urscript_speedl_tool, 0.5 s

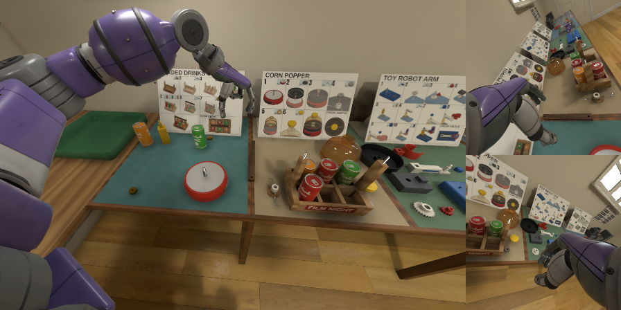R 447 215 65, 0 100 0, 63 0 78, 22, tips 15 28 125, 23 65 125, 6 65 125, -10 40 66. L 11 233 434, 0 100 0, -92 0 -39, 70, tips 15 -4 125, 24 -89 125, 6 -90 126, -10 -40 66. Base. Head 29 44. Camera 481, 0 69 72, 100 0 0

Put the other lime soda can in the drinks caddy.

speedl(in_tool([0.000, 0.000, 0.000, 0.00, 0.00, 0.00]), a=5) # right
rq_move(198) # right
set_thumb([0.000, 0.000, 0.000]) # right
set_index([0.000, 0.000, 0.000]) # right
set_middle([0.000, 0.000, 0.000]) # right
set_ring([0.000, 0.000, 0.000]) # right
speedl(in_tool([-0.204, 0.121, 0.024, 0.01, 0.01, -0.16]), a=5) # left
rq_move(68) # left
set_thumb([0.000, 0.000, 0.000]) # left
set_index([0.000, 0.000, 0.000]) # left
set_middle([0.000, 0.000, 0.000]) # left
set_ring([0.000, 0.000, 0.000]) # left
set_base([0.000, 0.000, 0.000])
set_head([0.00, 0.00])
